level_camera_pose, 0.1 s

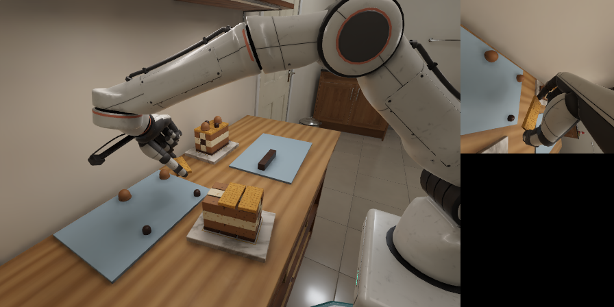R -170 352 602, 48 84 26, -45 -2 89, 61, tips 19 8 176, 22 118 178, 9 62 96, -14 59 85, -31 57 77. Base. Camera 509, 0 47 88, 100 1 0
R458588401548584526455498589061t500500500i500500500m500500500r500500500l500500500 B500500500

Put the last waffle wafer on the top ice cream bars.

R463587397553583516471500596046t500506500i500494500l501500500
